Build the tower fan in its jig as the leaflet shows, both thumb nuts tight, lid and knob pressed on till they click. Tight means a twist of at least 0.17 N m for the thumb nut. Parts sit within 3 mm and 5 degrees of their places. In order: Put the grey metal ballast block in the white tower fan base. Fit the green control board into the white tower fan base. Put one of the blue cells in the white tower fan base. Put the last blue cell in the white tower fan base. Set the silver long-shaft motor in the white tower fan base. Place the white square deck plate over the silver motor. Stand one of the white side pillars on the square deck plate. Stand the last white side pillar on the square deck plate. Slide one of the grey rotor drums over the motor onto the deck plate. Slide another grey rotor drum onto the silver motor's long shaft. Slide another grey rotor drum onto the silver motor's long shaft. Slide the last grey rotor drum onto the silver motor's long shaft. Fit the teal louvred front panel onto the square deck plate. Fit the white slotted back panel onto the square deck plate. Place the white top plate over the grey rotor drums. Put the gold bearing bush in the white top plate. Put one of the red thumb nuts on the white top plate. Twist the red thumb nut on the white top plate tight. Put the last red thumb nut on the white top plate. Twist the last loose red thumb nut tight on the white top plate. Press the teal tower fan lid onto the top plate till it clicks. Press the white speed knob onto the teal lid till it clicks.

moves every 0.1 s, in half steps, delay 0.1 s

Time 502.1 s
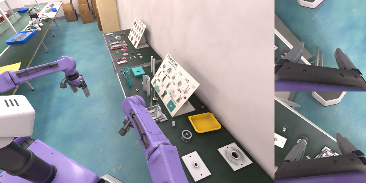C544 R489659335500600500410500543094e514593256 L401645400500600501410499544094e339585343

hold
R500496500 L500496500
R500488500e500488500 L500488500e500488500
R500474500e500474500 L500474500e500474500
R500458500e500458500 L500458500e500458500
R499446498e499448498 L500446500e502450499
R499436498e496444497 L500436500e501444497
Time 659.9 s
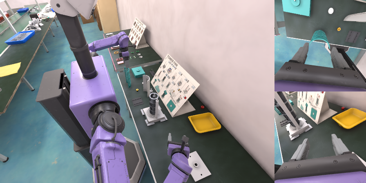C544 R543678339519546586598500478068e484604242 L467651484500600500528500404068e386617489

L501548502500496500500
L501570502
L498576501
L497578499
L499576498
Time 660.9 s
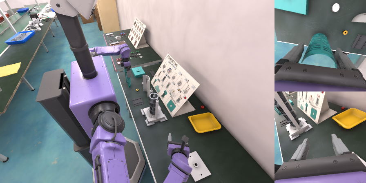C544 R543678339519547586598500478068e484604242 L467673484500600500530500404094e384620486

L500500500
hold
hold
L500500500500500500495
hold
L500500500500498500495
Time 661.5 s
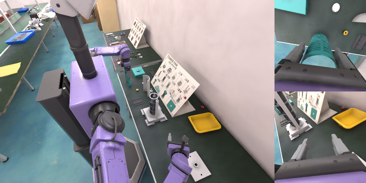C544 R543678339519546586598500478068e484604242 L467673484500600500530500404089e383620486

hold
L500500500500500500495
hold
hold
hold
L500470500500504500500
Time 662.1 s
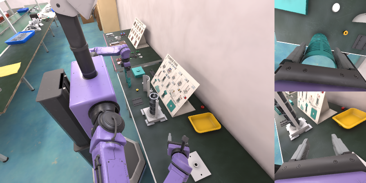C544 R543678339519546586598500478068e484604242 L467673484500600500530500405085e384620486

L500442500499512498500
L500418500499526498500
L499412498498538501500
L499412498500546500500
L502412499499550503500
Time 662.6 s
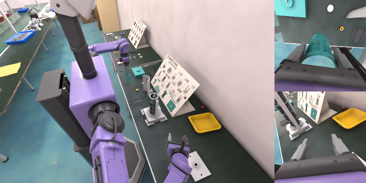C544 R542678339520546586598500478068e484604242 L467658484501600500512500401084e384618488

L500414500500550500500
L500412500500550500500
L500412500500550500500
L500412500500550500500
L502412499498550501500
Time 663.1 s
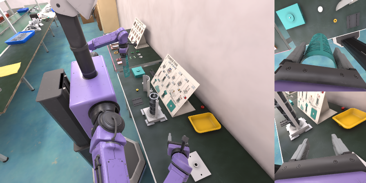C544 R542678339520546586598500478068e484604242 L467640484501600500476500403084e388613491

L502414499498550501500
L503416496500550500500
L503422492500550500500
L505430484500548500500
L507440474500550500500
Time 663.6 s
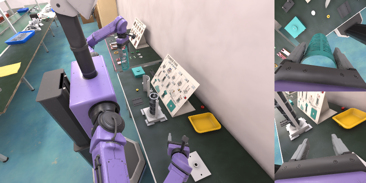C544 R543678339520546586598500478068e484604242 L468623483501600500443500418084e394607494

L511454460500550500500
L514466450500550500500
L518478436500550500500
L520488426500548500500
L522494421500548500500
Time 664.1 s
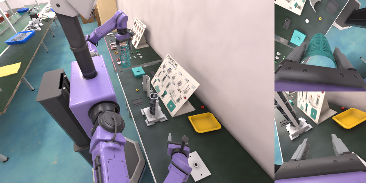C544 R543678339520547586598500478068e484604242 L470616474500600500420500440084e400604497

L521498416498548501500
L523500415498550501500
L523500415498550501500
L526500416499550498500
L526498416499548498500
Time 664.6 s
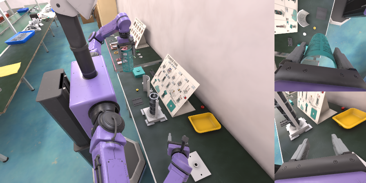C544 R543678339520547586598500478068e484604242 L476616455500600500403500476084e417599501

L525500414499550498500
L523500415498548501500
L523502415498550501500
L524504417498548501500e601488485
L524508417497550499500e601496481
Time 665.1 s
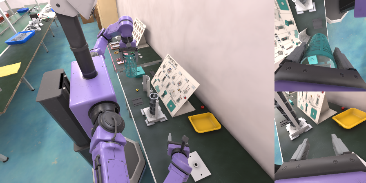C544 R543678339520547586598500478068e484604242 L481616437499600501401499512084e436595500

L523512420497550499500
L524520422497550499500
L522526423499548498500
L522534425499548498500
L522540425499548498500
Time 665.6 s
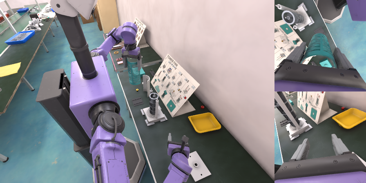C544 R543678339520547586598500478068e484604242 L485620421500600501411500546084e456594494

L521546428498550501500
L521548428498550501500
L522548430498550501500
L522548430499548498500
L522548430499548498500e565520448
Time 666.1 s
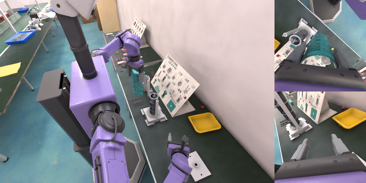C544 R543678339520547586598500478068e484604242 L490629406499600501433499574084e471596485

L522552430499550498500e561520448
L524560431497550499500
L528574433497548499500
L533594446497540499500
L539612463499530498500
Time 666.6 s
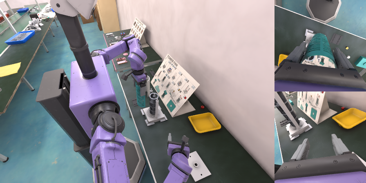C544 R543678339520547586598500478068e484604242 L495643392500600500463500593084e482601474

L550616487499518498500
L560604507e499552503
L567572519
L566542522
L548518518
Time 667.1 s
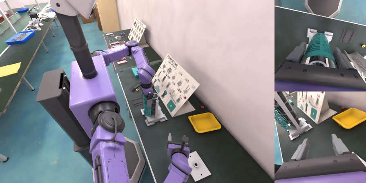C544 R543678339520547586598500478068e484604242 L505661391500600500470500596084e484609472

hold
L509502504500500500500
hold
hold
hold
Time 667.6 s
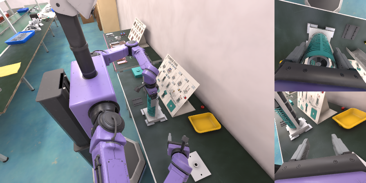C544 R543678339519546586598500478068e484604242 L510662393500600500470500596084e483609473

L500506500
L501512497
L501516497
L502514499
L500510500
hold
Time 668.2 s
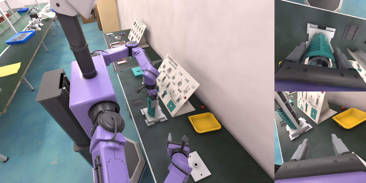C544 R543678339519546586598500478068e484604242 L510665393500600500470500595084e483610473

hold
hold
L500500500500500500514
hold
hold
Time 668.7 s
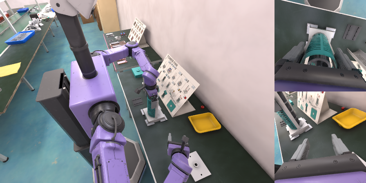C544 R543678339519546586598500478068e484604242 L510665393500600500470500595094e483611473

hold
L500496500
L500476500
L500452500
L500432500
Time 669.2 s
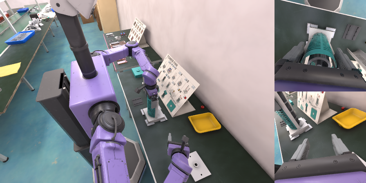C544 R543678339519546586598500478068e484604242 L510663393500600500470500595094e483610473

L500422500
L499418503500496500500e498462501
L501420506500490500500
L500436521500470500500
L500454534501448502500
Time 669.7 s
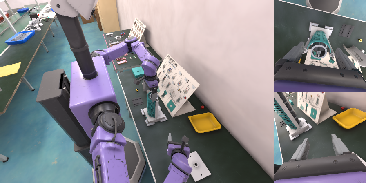C544 R543678339520546586598500478068e484604242 L510646394500600500465500594094e483601473

L499474546501432502500
L498482548500426500500
L499486550500424500500e473512530
L497484549500424500500e471514531
L497484549501424502500
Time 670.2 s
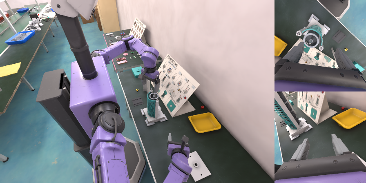C544 R543678339519546586598500478068e484604242 L510642403500600499427501568094e478601478

L497486549501424502500
L498486548501424502500
L499486550502424499500
L499484550502426499500
L497486549502426499500e468512526
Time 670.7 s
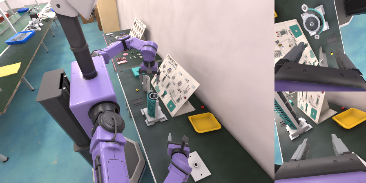C544 R543678339519546586598500478068e484604242 L510639413500600500402500519094e472603485

L498488548501426502500
L498492548501424502500
L499498550501424502500
L498504548500424500500
L497512549500426500500
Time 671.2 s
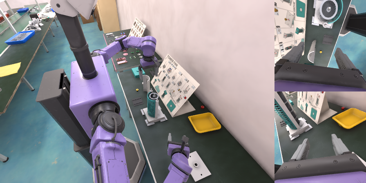C544 R543678339519546586598500478068e484604242 L509637424500600500408500460094e464606491

L497518549500426500500
L499522550503424501500
L498524548503424501500e467528515
L498524548503424501500
L497526549500424500500
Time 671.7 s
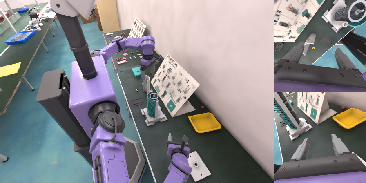C544 R543678339519546586598500478068e484604242 L509641434500600500443500418094e456611495

L498524551500424500500
L499524550500426500500
L498524548500426500500
L498524548502426499500
L498524548503424501500
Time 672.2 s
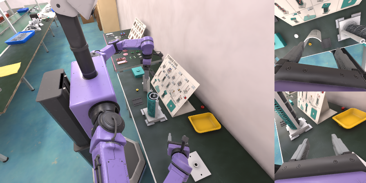C544 R543678339519546586598500478068e484604242 L509646445500600499494499400094e447615498

L497524547501428502500e467520506
L498520539501438502500
L498516530500452500500
L499510519502472499500
L500504509
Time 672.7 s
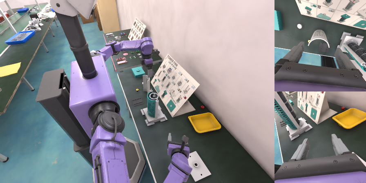C544 R543678339519547586598500478068e484604242 L508650452500600500534500406094e442618499

L501500502500496500500
hold
L500500500
hold
L498514501
L500536500500498500500
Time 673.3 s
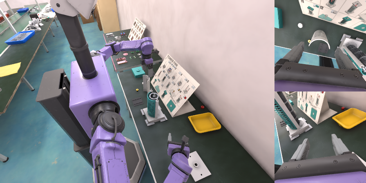C544 R543678339519546586598500478068e484604242 L508651453500600500538500407094e441618499

L499560498500496500500
L499574498
L498578501
L498578501
L498570501e488528495
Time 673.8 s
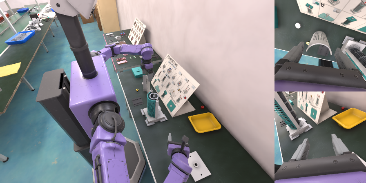C544 R543678339519547586598500478068e484604242 L508663453500600500539500408094e439624498

L500558500e492530493
L502538499e495520496
L500520500
L500508500
hold
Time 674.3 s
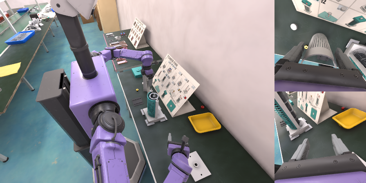C544 R543678339519547586598500478068e484604242 L508673453500600500539500408094e437627497

hold
hold
L500500500500500500495
hold
L500500500500500500495
hold
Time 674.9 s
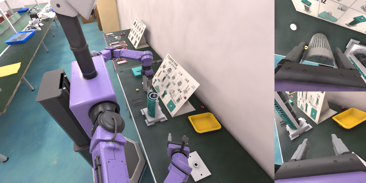C544 R543678339519546586598500478068e484604242 L508673453500600500539500408086e437627497

L500500500500500500495
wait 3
L500500500500500500495
hold
hold
L507474496
L519450490
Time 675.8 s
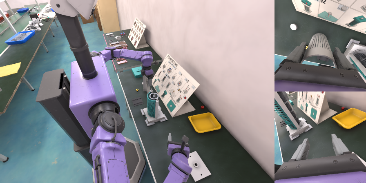C544 R543678339519546586598500478068e484604242 L508673453500600500539500408084e438627497

L548430475500502500500
L575426458
L596426447500504500500
L603428443500506500500
L602430440
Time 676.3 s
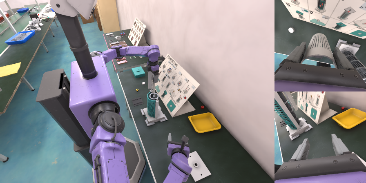C544 R543678339520547586598500478068e484604242 L523658445499600500537500407084e457623492

L596436433501506497500
L575456415501506497500e598480433
L550482394501506497500
L516512381499506498500
L491534376499506498500
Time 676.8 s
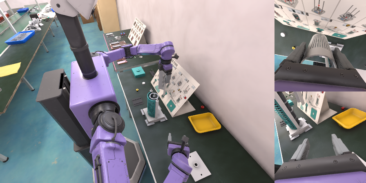C544 R543678339520547586598500478068e484604242 L537650427499600500534501406084e477619479

L473548376
L465552378500504500500
L457548389500504500500
L447540404
L438530433
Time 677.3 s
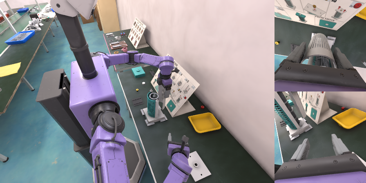C544 R543678339519547586598500478068e484604242 L531660402500600501531501405084e483627468

L436518459
L452510482498502501500
hold
hold
L499500498500500500500
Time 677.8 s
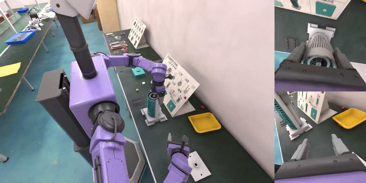C544 R543678339519547586598500478068e484604242 L522662397500600500530500404084e482630468

hold
hold
hold
L500506500
L502512499
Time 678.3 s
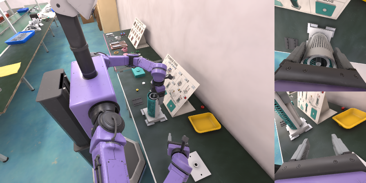C544 R543678339519546586598500478068e484604242 L522663397500600500530500405084e482630468

L502516499
L502514499
L500508500
hold
hold
